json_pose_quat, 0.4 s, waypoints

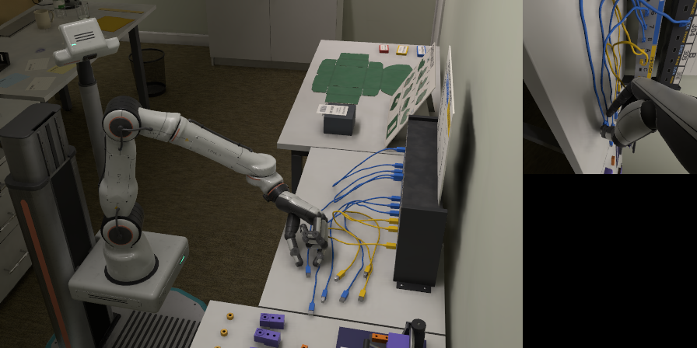R 629 -22 19, 15 -75 -65, 98 20 0, 11, tips 21 44 176, 22 91 178, 9 62 106, -14 57 93, -30 55 85. Base. Camera 846 -1270 1144, -22 81 -55, 97 24 -3
{"arm": {"position": [0.629, -0.022, 0.019], "rotation": [0.324, 0.573, 0.704, -0.267], "gripper": 0.011, "thumb": [0.021, 0.044, 0.176], "index": [0.022, 0.091, 0.178], "middle": [0.009, 0.062, 0.106], "ring": [-0.014, 0.057, 0.093], "little": [-0.030, 0.055, 0.085]}, "base": [0.000, 0.000, 0.000]}

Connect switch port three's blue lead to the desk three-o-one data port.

{"arm": {"position": [0.631, -0.038, 0.019], "index": [0.021, 0.090, 0.178], "middle": [0.009, 0.062, 0.105], "ring": [-0.015, 0.057, 0.093]}}
